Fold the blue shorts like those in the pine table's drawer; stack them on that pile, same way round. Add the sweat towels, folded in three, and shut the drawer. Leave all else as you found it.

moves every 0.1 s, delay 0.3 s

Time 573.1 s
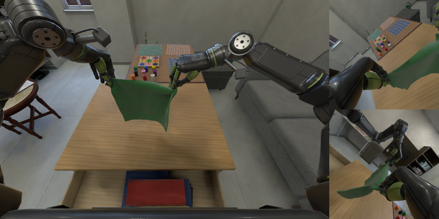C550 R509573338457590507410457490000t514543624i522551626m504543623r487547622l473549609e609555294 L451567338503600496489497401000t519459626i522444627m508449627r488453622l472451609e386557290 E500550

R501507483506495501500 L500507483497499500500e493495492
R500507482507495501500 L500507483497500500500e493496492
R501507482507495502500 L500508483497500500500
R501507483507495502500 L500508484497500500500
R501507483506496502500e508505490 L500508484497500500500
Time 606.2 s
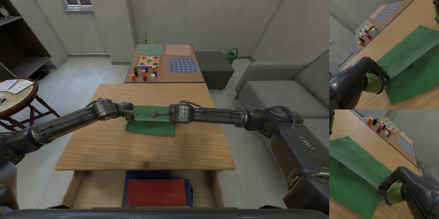C550 R510630342496600502496498600000t515535624i522550626m506549625r488547622l472549609e589578303 L456628346503600501487501401000t516463625i521447626m503449626r488453622l472451609e385581280 E500550

R504474498502499500500e503486502 L502475496502499500500
R505474496503499500500 L504474494502499500500
R505474495503499500500 L505473493502499500500
R506476493502498500500 L505475491503499500500
R507477491502498500500 L505477490503499500500
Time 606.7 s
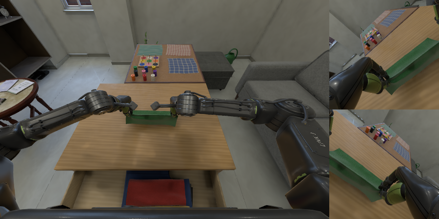C550 R511617342496600505495495600000t515536624i522550626m506549625r488547622l472549609e591570304 L457615345504600505489505401000t516463625i521447626m503449626r488453622l472451609e385577281 E500550

R506481489502499500500 L506481487502499500500
R506484487502499500500 L506484485502499500500
R506487483502499500500 L505486482
R506488480502499500500 L505488480501500500500e499495501
R506491479 L505491479501499500500e500495502
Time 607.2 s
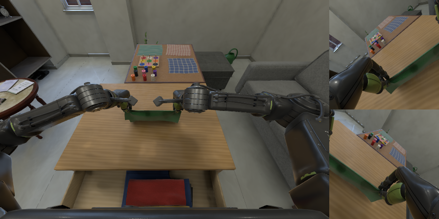C550 R514605339496599510492490599000t515536624i522550626m506549625r488547622l472549609e595566303 L460603339504599510491510401000t516463625i521447626m503449626r488453622l472451609e385575283 E500550

R505494479501499500500 L505493479501499501500
R504496483 L503495483501500501500
R503497488 L502497488
R502498493 L501499494500500500500
R501499497
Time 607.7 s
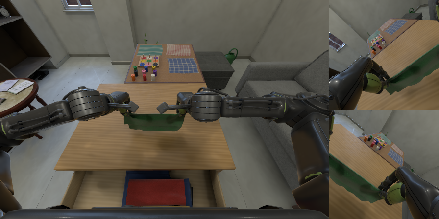C550 R516600329495599513491487599000t515536624i522550626m506549625r488547622l472549609e598565302 L462598329504599513492513401000t516463625i521447626m503449626r488453622l472451609e385573284 E500550

hold
L500499499
hold
hold
hold
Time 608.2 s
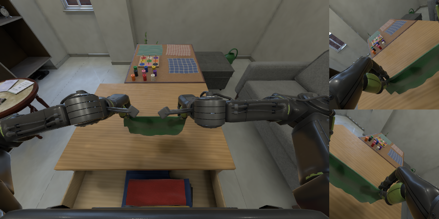C550 R517600326495599512491487599000t515536624i522550626m506549625r488547622l472549609e598565302 L462598327504599513492513401000t516463625i521447626m503449626r488453622l472451609e385573284 E500550

B497500500
B488500500
R500499498501500500500 B476500500
B463500499
B453500499
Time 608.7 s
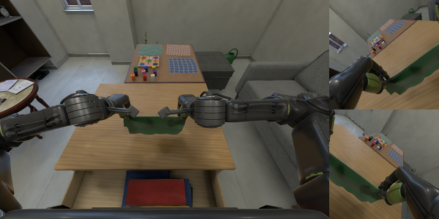C550 R517600326495599512491488599000t515536624i522550626m506549625r488547622l472549609e598565300 L462598327504599513492513401000t516463625i521447626m503449626r488453622l472451609e385573282 E500550

B444500499
B439499500
B436499500
B437500499
B440500499
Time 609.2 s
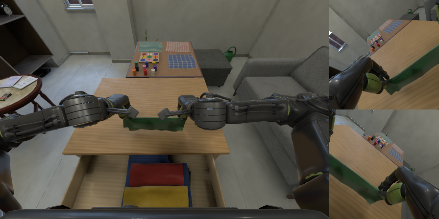C550 R516600326495599513491487599000t515536624i522550626m506549625r488547622l472549609e598565302 L462598326504599513492513401000t516463625i521447626m503449626r488453622l472451609e385573283 E500550

B446500499
B454500500
B464500500
B476500500
B489500500
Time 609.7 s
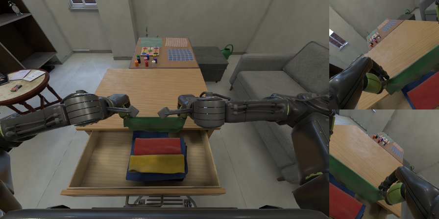C550 R516600327495599513491486599000t515536624i522550626m506549625r488547622l472549609e598565301 L462598328504599513492513401000t516463625i521447626m503449626r488453622l472451609e385573282 E500550

hold
hold
hold
hold
hold
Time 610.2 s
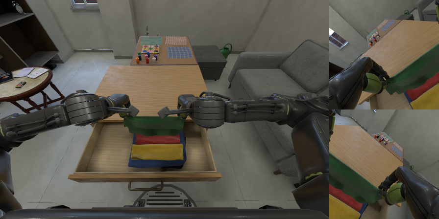C550 R516600327495599513491487599000t515536624i522550626m506549625r488547622l472549609e598565302 L462598328504599513492513401000t516463625i521447626m503449626r488453622l472451609e385573284 E500550

hold
hold
hold
hold
hold
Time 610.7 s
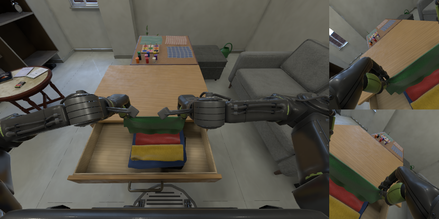C550 R516600327495599513491487599000t515536624i522550626m506549625r488547622l472549609e598565302 L462598327504599513492513401000t516463625i521447626m503449626r488453622l472451609e385573284 E500550

hold
hold
hold
hold
hold
